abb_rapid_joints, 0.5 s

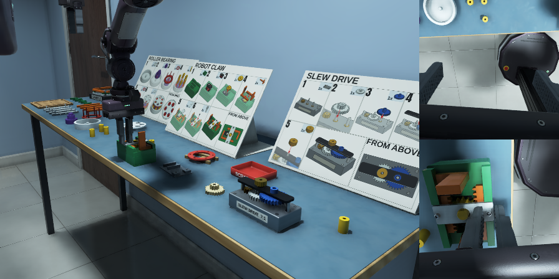R joints 86 -2 -116 85 -64 -2 79, 395 63 70, 0 0 -100, -99 -16 0, 13. L joints 9 128 2 125 -75 37 128, 348 376 383, 0 0 -100, 0 -100 0, 110. Torso joints 810. Base. Camera 82 -943 375, 49 82 -29, 86 -51 0
T_ROB_R: MoveAbsJ [85.8,-2.4,-115.8,84.7,-64.1,-2.1,78.6], vmax, fine, tool0;
T_ROB_R: g_MoveTo 12.9;
T_ROB_L: MoveAbsJ [8.7,128.3,2.5,125.1,-75.3,37.4,127.9], vmax, fine, tool0;
T_ROB_L: g_MoveTo 110.0;
Set_torso [809.9];
Set_base [0.0,0.0,0.0];

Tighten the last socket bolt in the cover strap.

T_ROB_R: MoveAbsJ [94.2,-7.2,-126.0,86.9,-53.6,5.8,22.4], vmax, fine, tool0;
T_ROB_L: MoveAbsJ [8.7,128.2,2.4,125.1,-75.3,37.3,127.9], vmax, fine, tool0;
